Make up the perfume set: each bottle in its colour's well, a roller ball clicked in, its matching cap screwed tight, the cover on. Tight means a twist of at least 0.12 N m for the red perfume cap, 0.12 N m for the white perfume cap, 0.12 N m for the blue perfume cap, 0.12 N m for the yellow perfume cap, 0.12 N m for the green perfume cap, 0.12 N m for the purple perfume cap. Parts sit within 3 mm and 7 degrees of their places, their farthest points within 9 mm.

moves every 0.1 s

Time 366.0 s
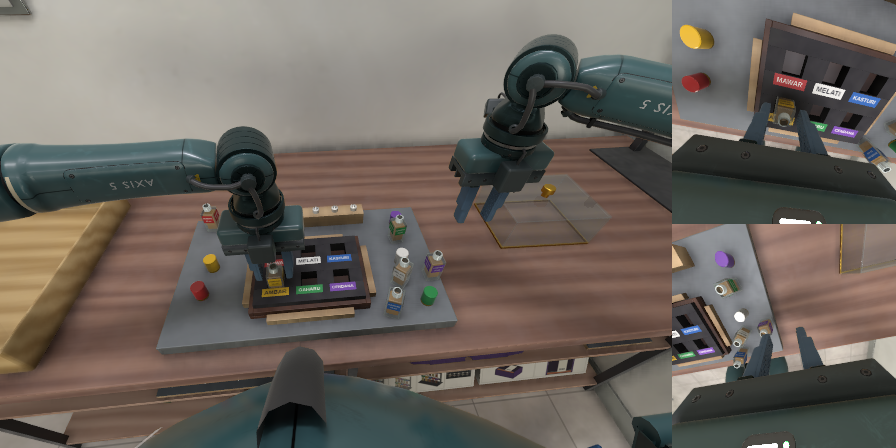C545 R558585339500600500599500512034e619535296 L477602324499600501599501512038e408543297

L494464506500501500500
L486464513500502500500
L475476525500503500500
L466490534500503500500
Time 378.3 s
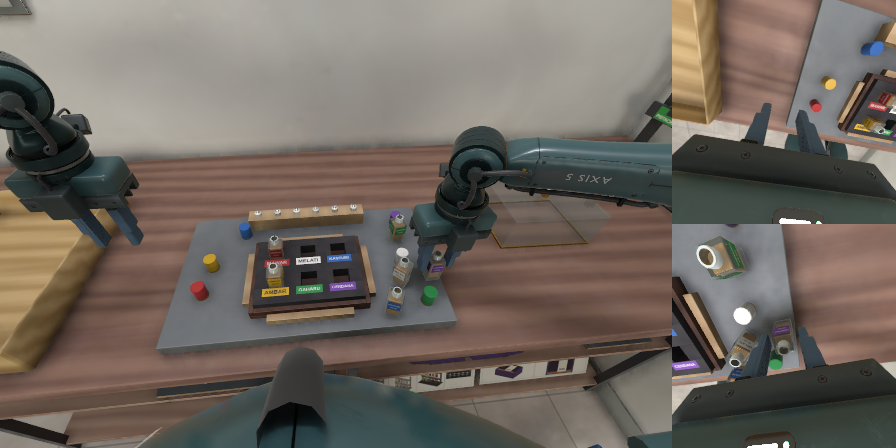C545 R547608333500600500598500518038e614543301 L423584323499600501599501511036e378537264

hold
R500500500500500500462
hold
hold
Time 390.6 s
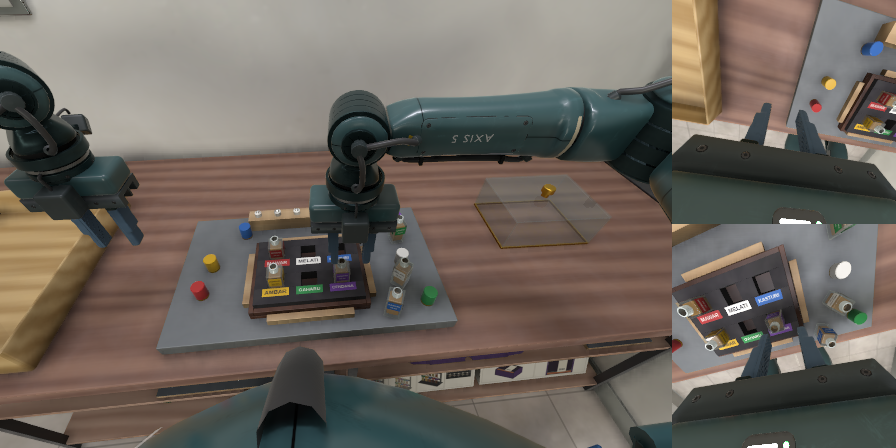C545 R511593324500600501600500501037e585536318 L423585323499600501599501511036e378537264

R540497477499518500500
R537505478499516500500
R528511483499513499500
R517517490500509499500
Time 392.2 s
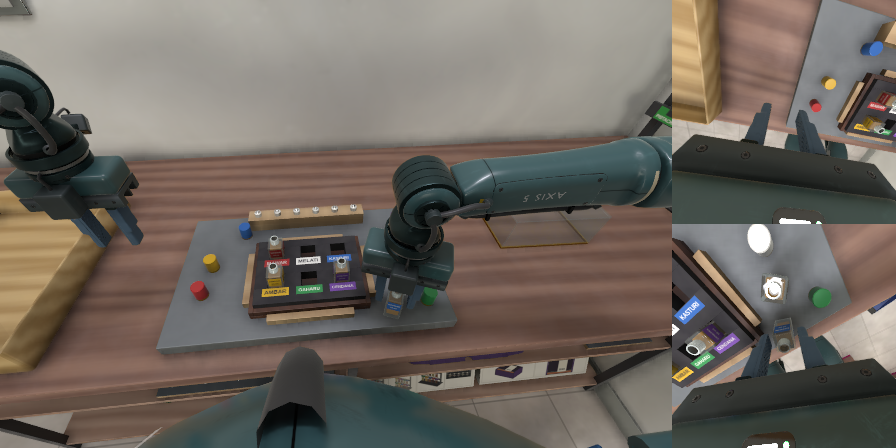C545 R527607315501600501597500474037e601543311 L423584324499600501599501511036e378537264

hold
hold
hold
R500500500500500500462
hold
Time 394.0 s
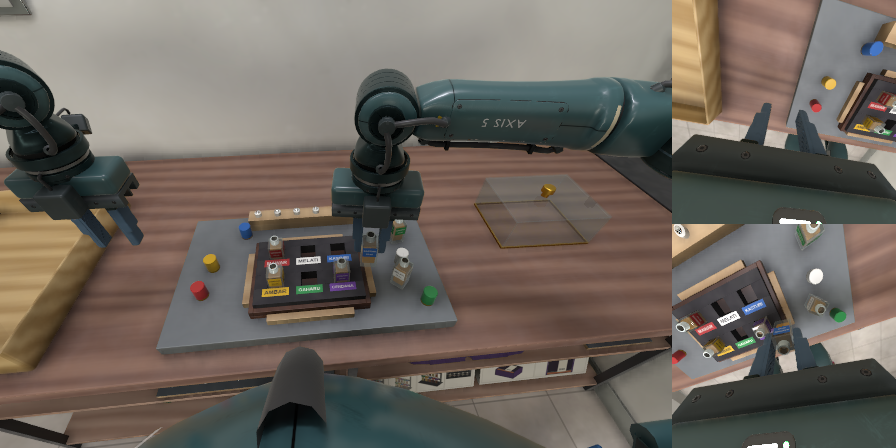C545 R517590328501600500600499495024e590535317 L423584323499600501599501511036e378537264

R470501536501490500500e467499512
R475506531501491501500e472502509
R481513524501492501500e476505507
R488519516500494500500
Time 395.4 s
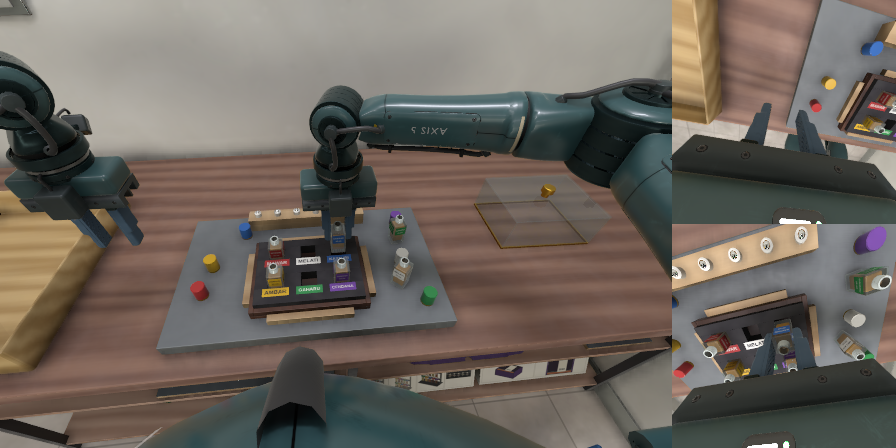C545 R504600342501600501599499512024e576539321 L423585323499600501599501511036e378537264

R500505500
R500505500
R500506500
R500506500
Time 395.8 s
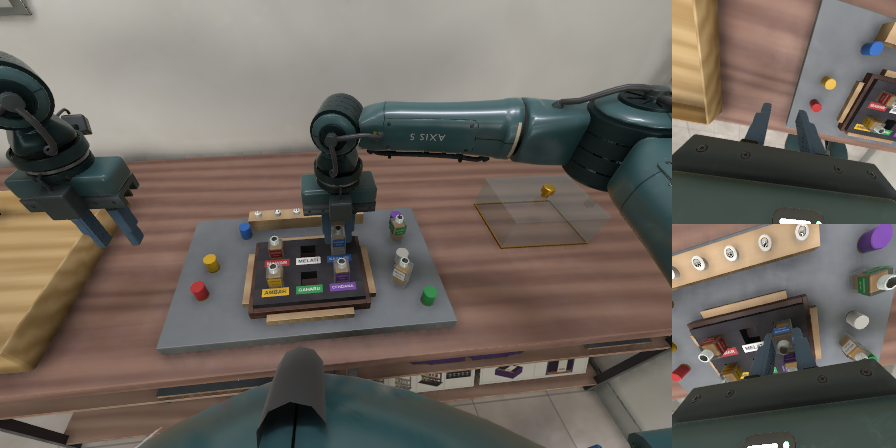C545 R504602342501600501599499512024e576541321 L423585323499600501599501511036e378537264

R500506500
R500506500
R500506500
R500506500
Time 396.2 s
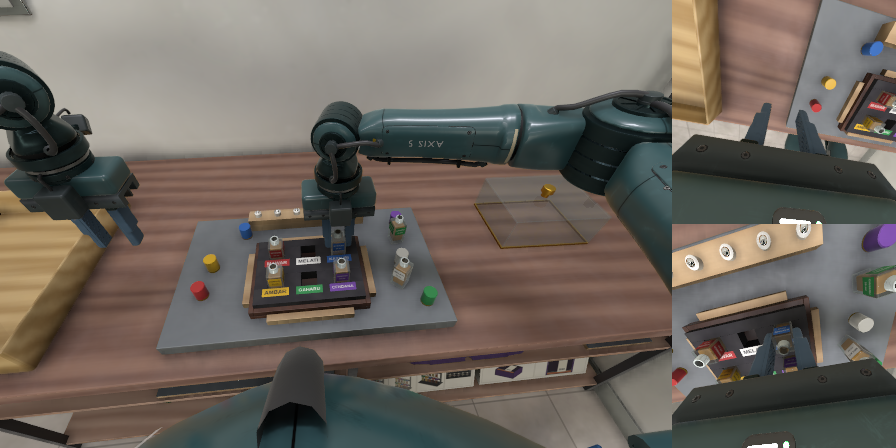C545 R504605342501600501599499512024e576542321 L423585324499600501599501511036e378537264

R500505500
R500504500
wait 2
R500500500
hold
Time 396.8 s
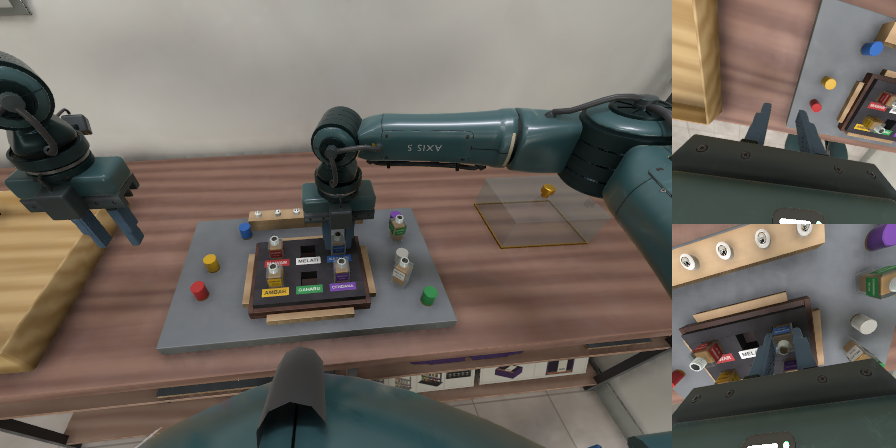C545 R504606342501600501599499512024e575543321 L423585324499600501599501511036e378537264

hold
hold
R500500500500500500513
hold
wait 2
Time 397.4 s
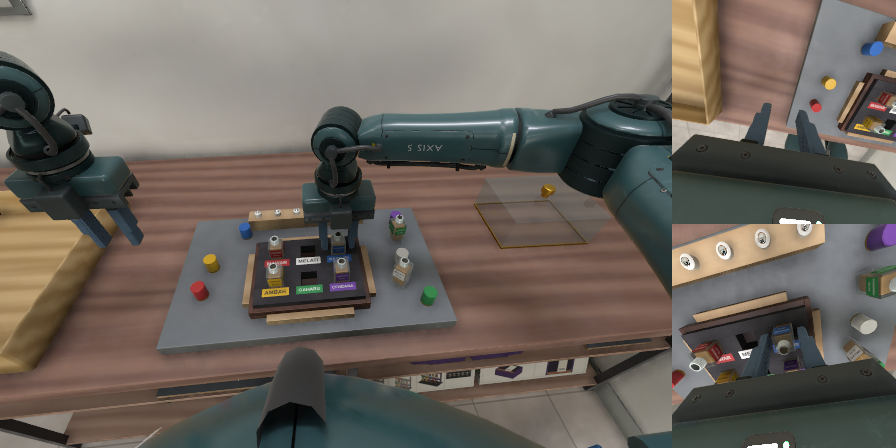C545 R504606342501600501599499512037e575543321 L423585323499600501599501511036e378537264

R500498500
R500489500
R501478500500499500500
R506467498500491500500
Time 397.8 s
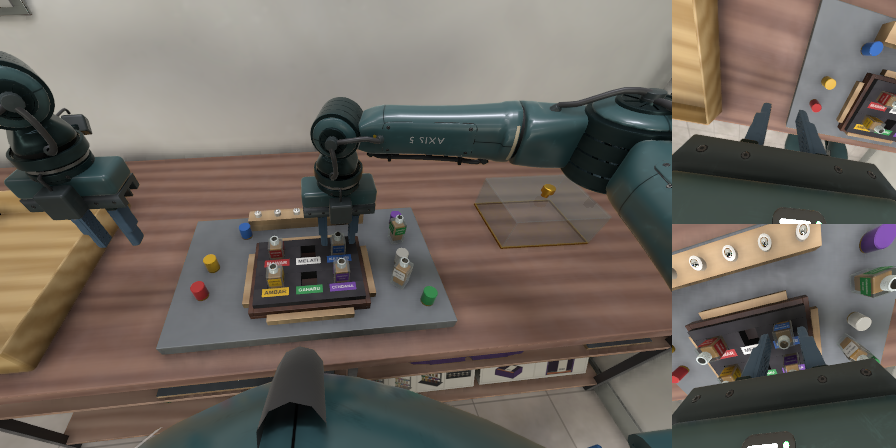C545 R504603342501600501599499512037e576541321 L423585323499600501599501511036e378537264

R513464494500481500500
R528473487500474500500
R541487481499470500500
R546496479499469500500
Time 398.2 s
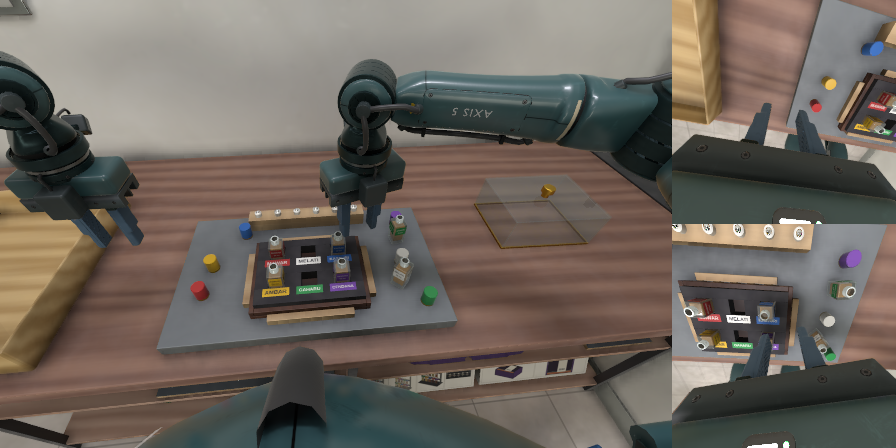C545 R515591338500600501590499544037e587536318 L423585324499600501599501511036e378537264

R543500480500471500500
R536507482500474499500
R529514486499478499500
R518519492499484499500
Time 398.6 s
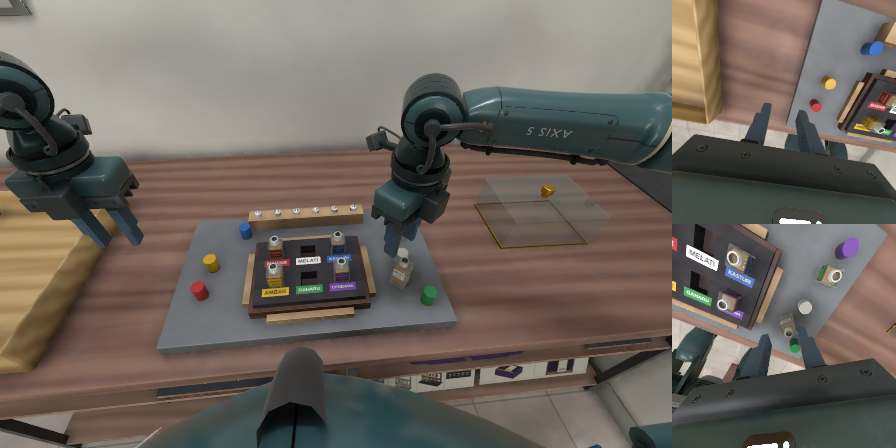C545 R530593331501600500567499574037e602538311 L423585324499600501599501511036e378537264

R508520496500490500500
R502513499500495500500
hold
hold
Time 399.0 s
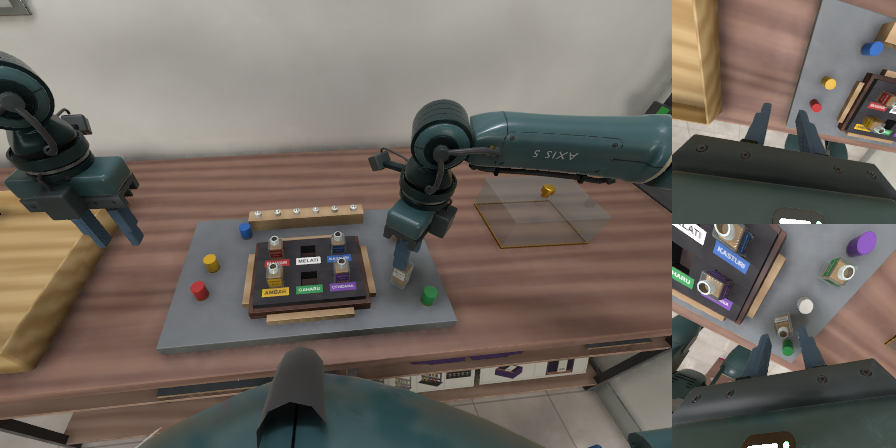C545 R533598330501600500559499581037e605540309 L423585323499600501599501511036e378537264

hold
R500507500500500500500
R500515499500499500500
R500519499
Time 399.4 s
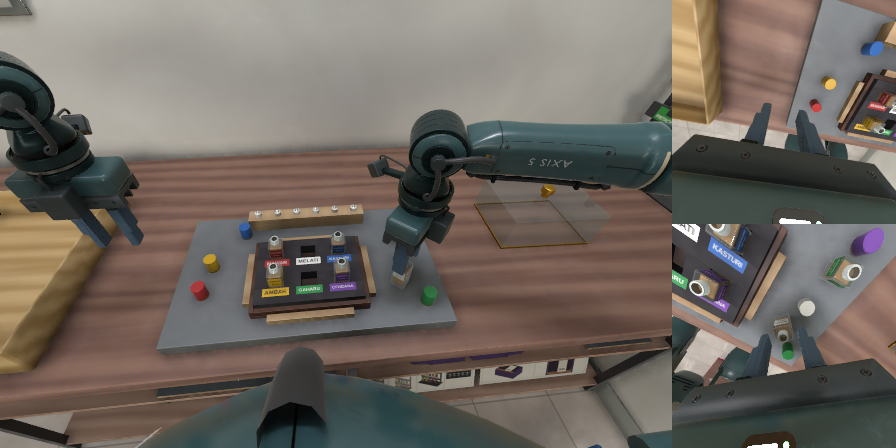C545 R533602330501600500559499581037e605542309 L423585324499600501599501511036e378537264

R500517500
R500514500e498503501
R500511500
R500506500
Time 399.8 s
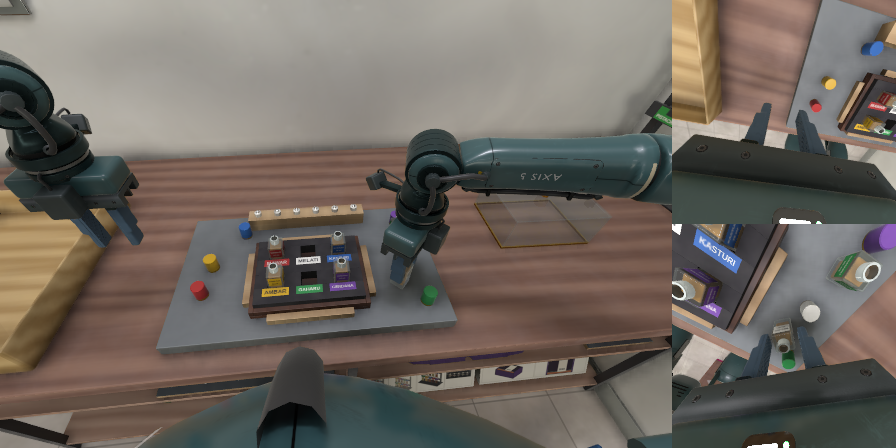C545 R533607330501600500559499581037e604543310 L423584323499600501599501511036e378537264

hold
hold
hold
R500500500500500500462
hold
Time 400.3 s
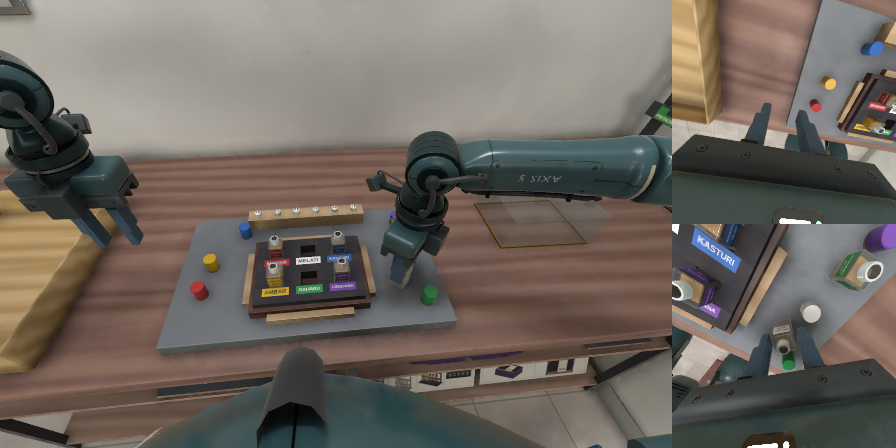C545 R533608330501600500559499581031e604544310 L423584324499600501599501511036e378537264

hold
hold
R500493500500501500500
R500483500500502500500
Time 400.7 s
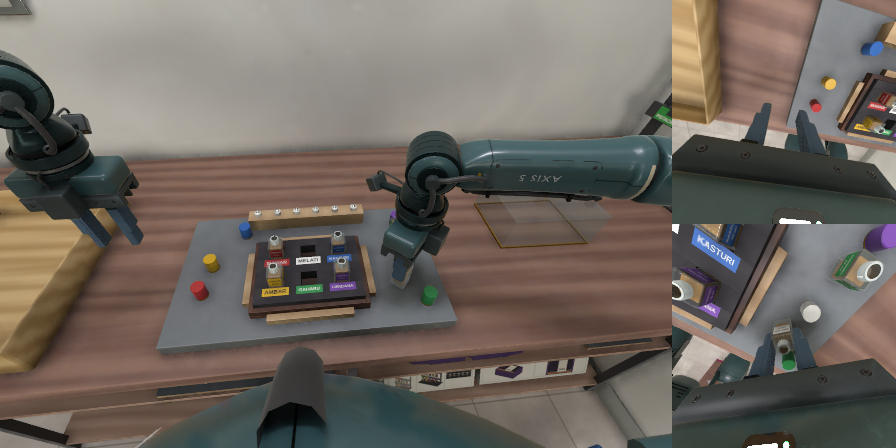C545 R533607329501600500559499581024e604544309 L423584324499600501599501511036e378537264

R498471501500506500500
R496462501500512500500
R487460504500517500500
R475466507500519500500
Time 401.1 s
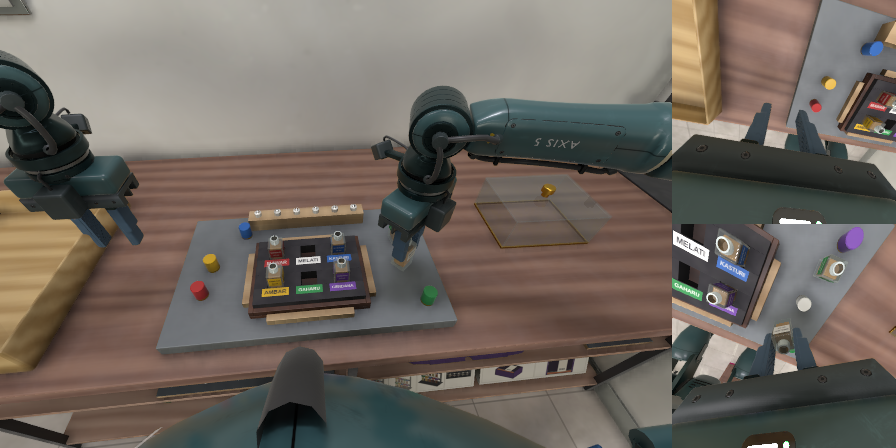C545 R530593330500600501571499571024e603538310 L423584323499600501599501511036e378537264

R463478510500519500500
R454490512500520500500e456490521
R451498514500520500500
R450500514500520500500
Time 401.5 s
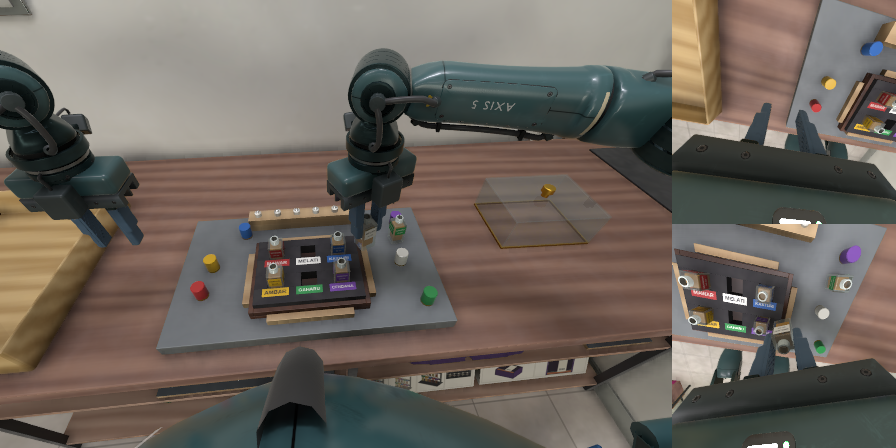C545 R513587335501600500588499548024e585534318 L423584324499600501599501511036e378537264

R451502513500519501500
R454504513501518501500
R463510511501516501500
R474520507501514500500
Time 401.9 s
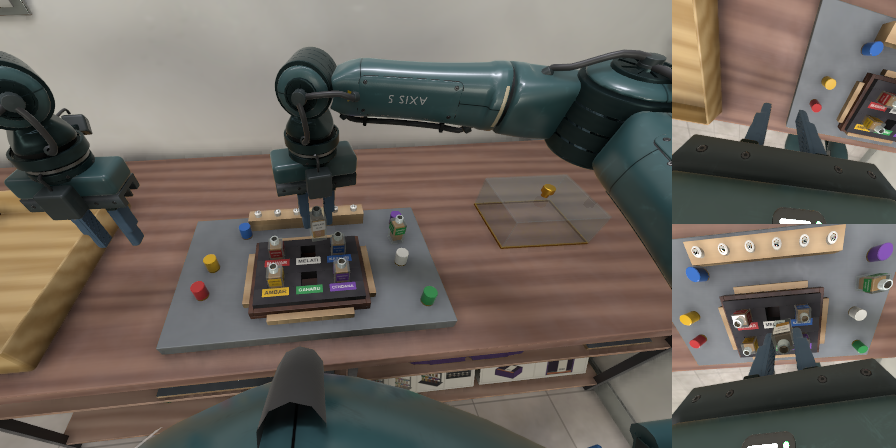C545 R496588339501600500596499526024e567534322 L423585323499600501599501511036e378537264

R486525504500511500500
R494524502500507501500
R498517501500504501500
R500508500
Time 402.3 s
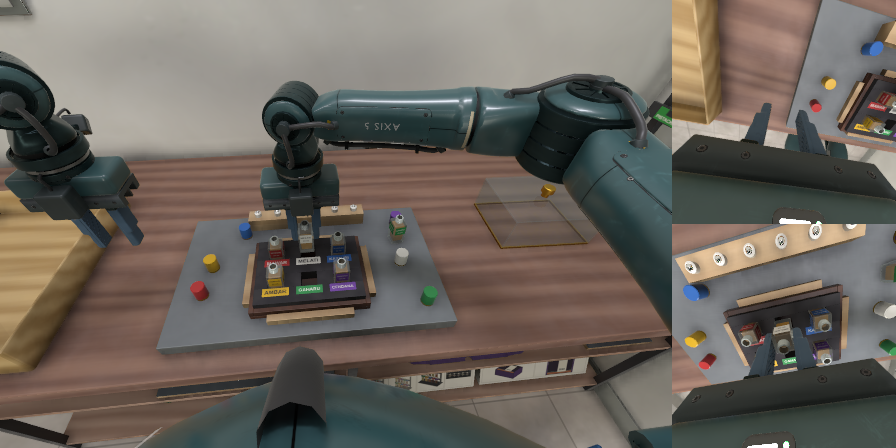C545 R490598340500600500599500512024e563539322 L423585323499600501599501511036e378537264

R500502500
hold
hold
R501501500
R501502500
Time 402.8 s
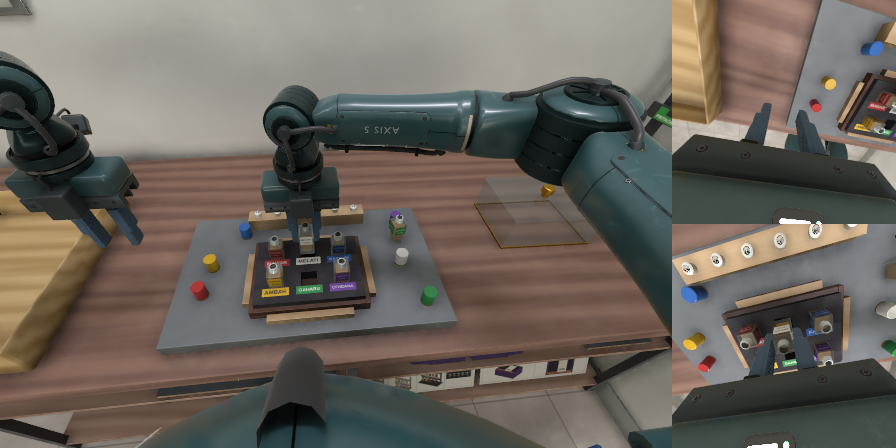C545 R490599340500600500599500512024e563540322 L423585323499600501599501511036e378537264

R500504500
R500505500
R500505500
R500505500
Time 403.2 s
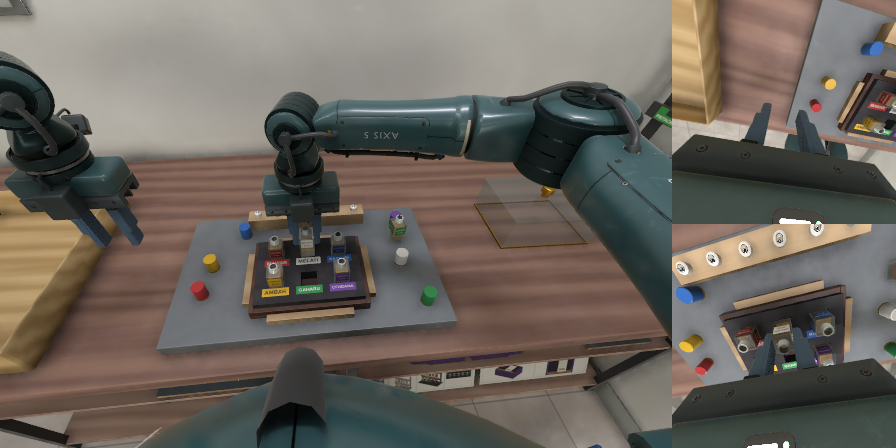C545 R490601340501600500599499512024e563541322 L423585323499600501599501511036e378537264

R500506500
R500506500
R500506500
R500506500
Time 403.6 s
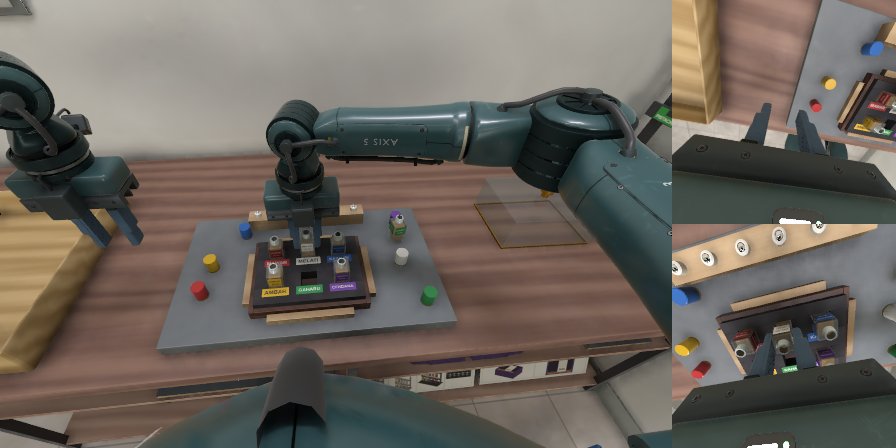C545 R490604340501600500599499512024e563542323 L423585323499600501599501511036e378537264

R500506500
R500506500
R500506499
hold
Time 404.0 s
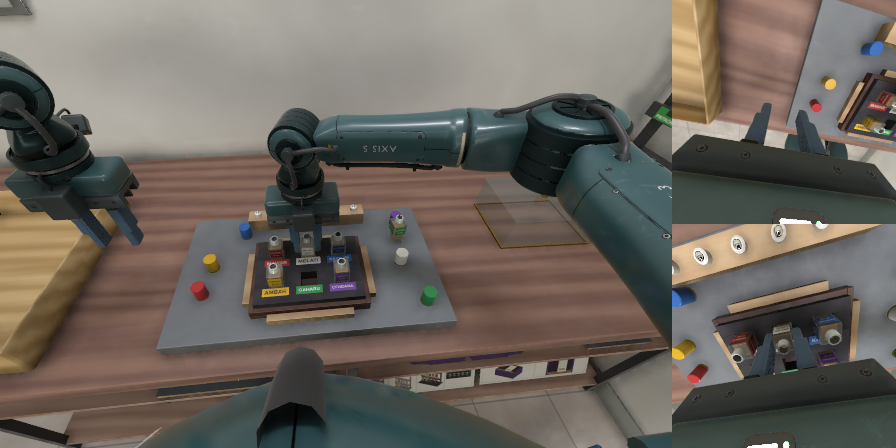C545 R490606340501600500599499512024e563543322 L423585323499600501599501511036e378537264

R500501500
hold
hold
R500501500500500500513
hold
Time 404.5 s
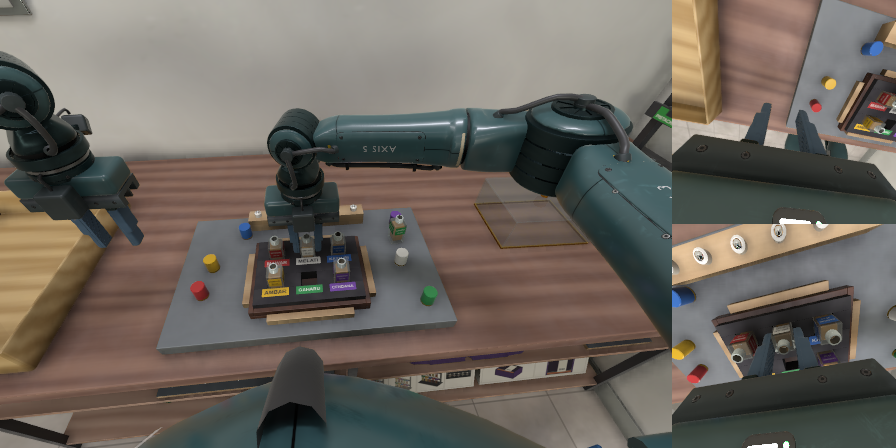C545 R490606340501600500599499512032e563543323 L423585324499600501599501511036e378537264

hold
hold
hold
R500491500
R500479500
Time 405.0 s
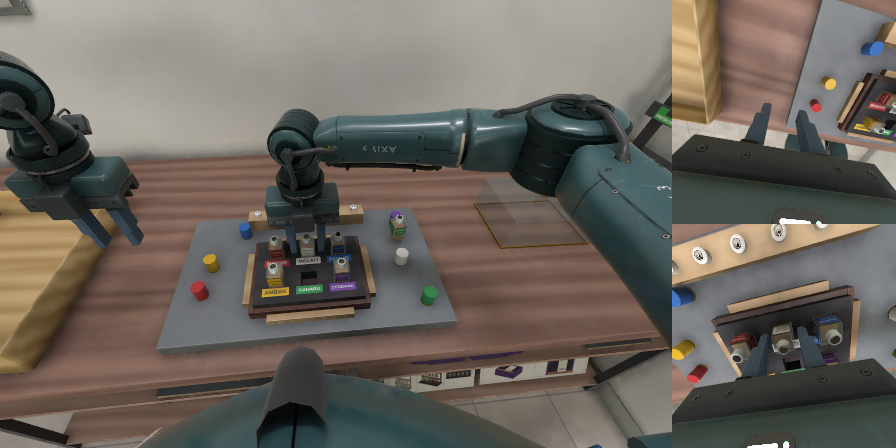C545 R490605340501600500599499512037e563543322 L423585324499600501599501511036e378537264

R506467502500499500500
R514461505500498500500
R528469510500496500500
R542484514500495500500
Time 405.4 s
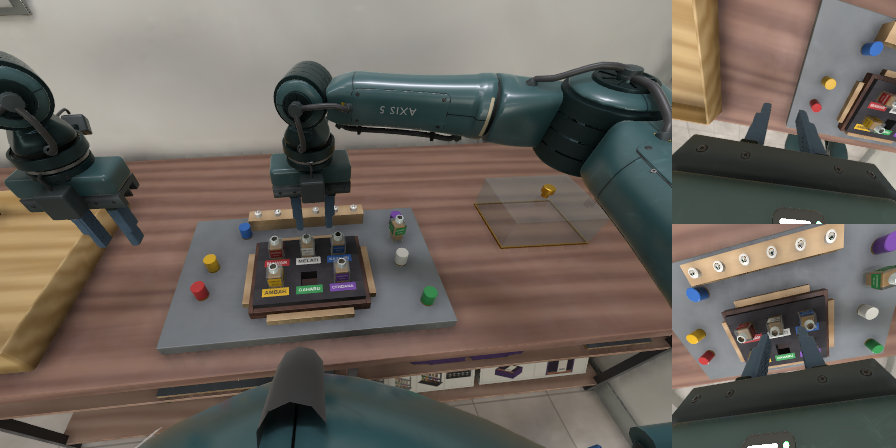C545 R496591342500600500599500515037e568536322 L423585323499600501599501511036e378537264

R552496517500496500500
R554500519500496500500e541497490
R552501518500496500500
R549500517500496499500
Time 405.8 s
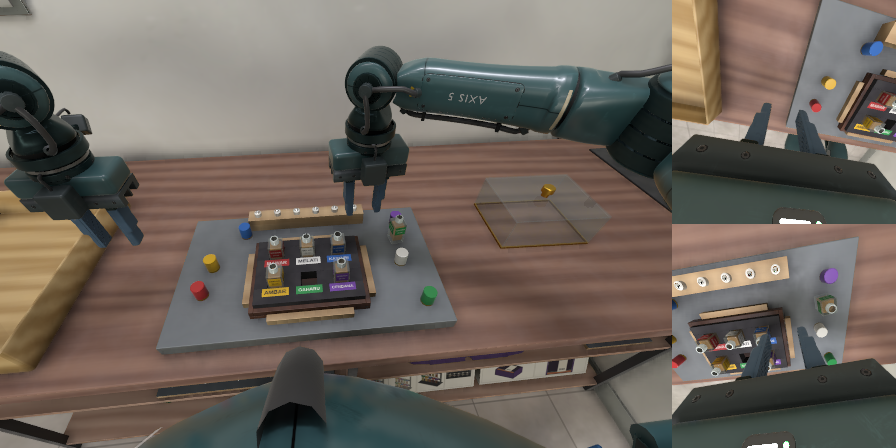C545 R517590350500600500598500521037e586535318 L423585323499600501599501511036e378537264

R544504515500496499500
R536511512500496500500
R524518508
R512521504500499500500
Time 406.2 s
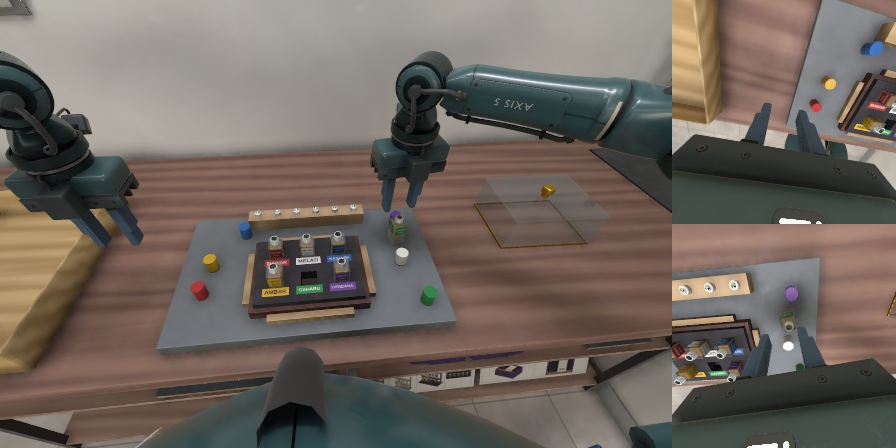C545 R533594355500600500597500526037e596538314 L423584324499600501599501511036e378537264

R504516501500499499500
hold
R499501500
hold
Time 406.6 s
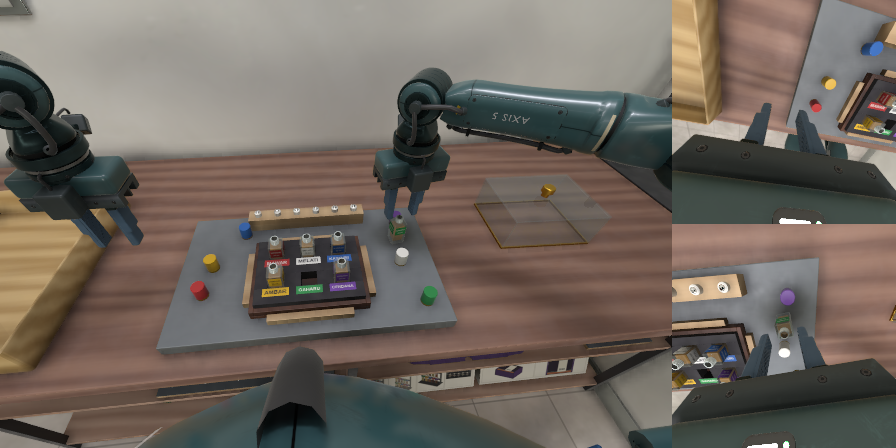C545 R534598356501600500596499527037e596539314 L423584323499600501599501511036e378537264

hold
R500505500
R500512499
R501518499500501500500
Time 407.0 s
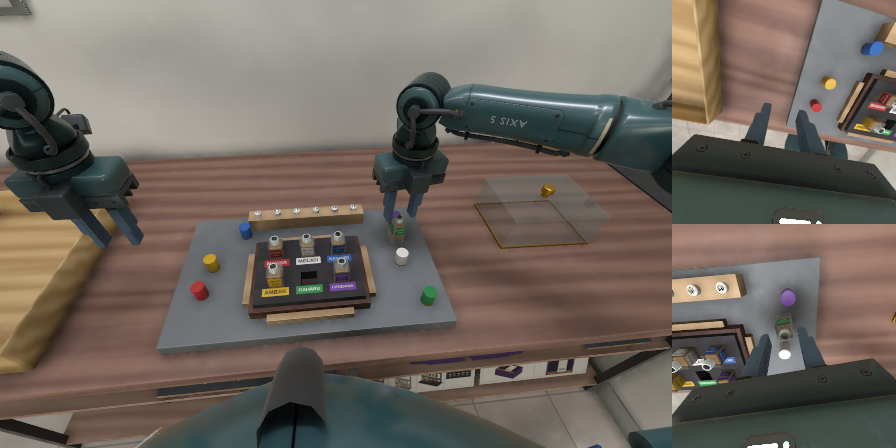C545 R534600355501600500596499527037e596540314 L423584324499600501599501511036e378537264

R501518499
R500515500
R500512500
R500507500
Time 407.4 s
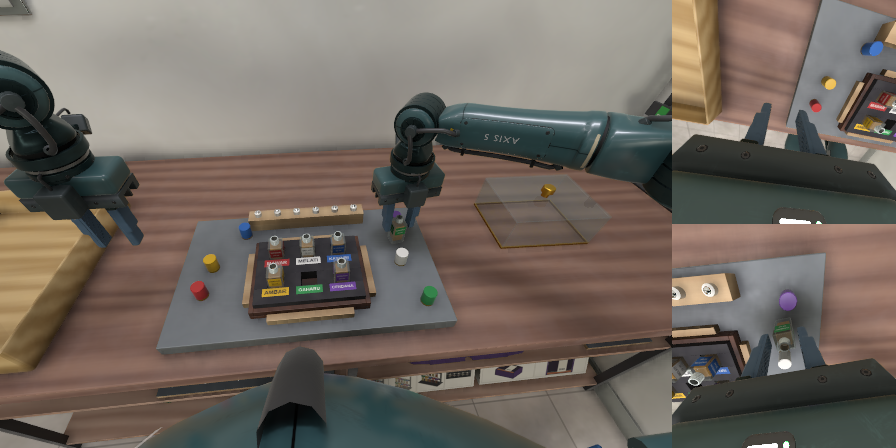C545 R534607355501600500597499526037e596543314 L423584324499600501599501511036e378537264

hold
hold
R500500500500500500462
hold
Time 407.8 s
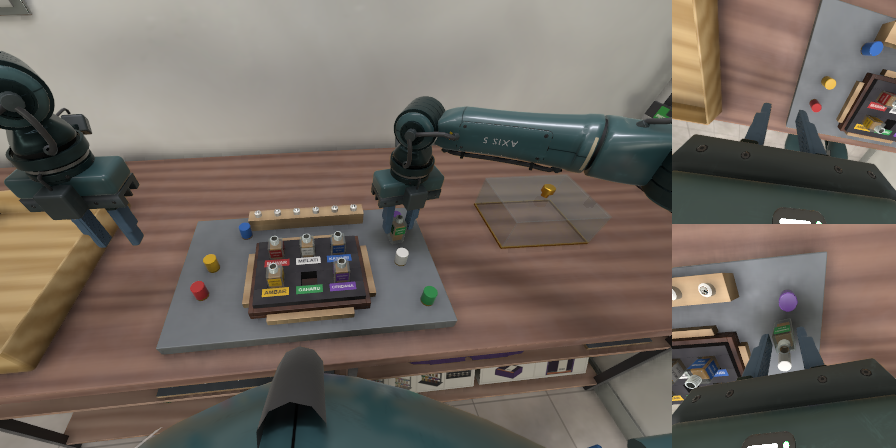C545 R534608355501600500597499526031e596544314 L423584324499600501599501511036e378537264

hold
hold
hold
R500492500
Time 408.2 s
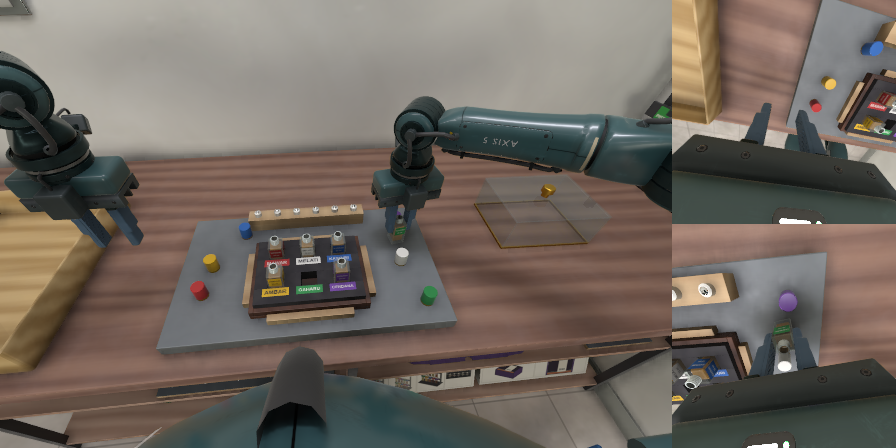C545 R534608355501600500597499526024e596544314 L423584324499600501599501511036e378537264

R499480499
R496466497500501500500
R491459494500502500500
R480461487500503500500
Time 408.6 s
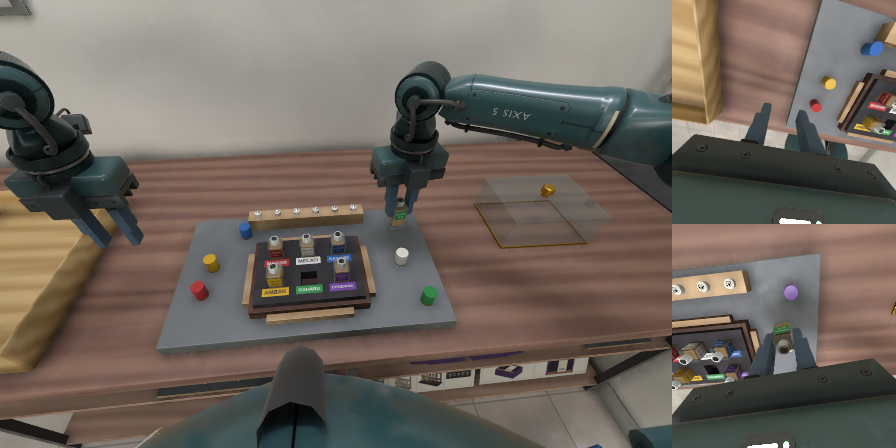C545 R531594353500600500597499524024e596539314 L423584323499600501599501511036e378537264

R469469479500504500500
R461482473500503500500e478487509
R457492470500503500500
R456499469499503500500
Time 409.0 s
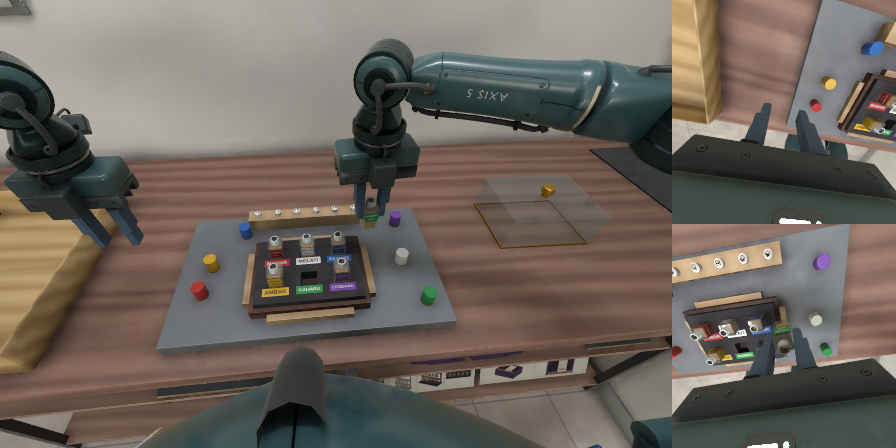C545 R515587342501600501598499519024e587533318 L423584324499600501599501511036e378537264

R455500469499504500500
R456502470
R459505471500503501500
R466513476500503501500
